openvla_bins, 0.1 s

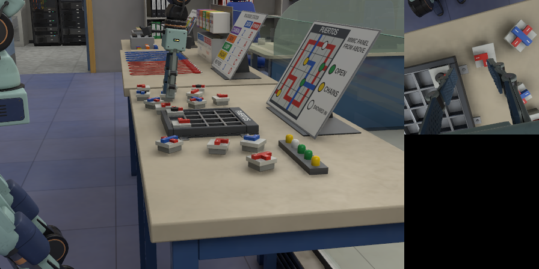R -100 -136 1532, -11 96 25, -19 -27 94, 62. Base. Camera 1217, 0 -96 -27

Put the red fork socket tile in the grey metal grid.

122 123 147 128 127 125 114 128 128 128
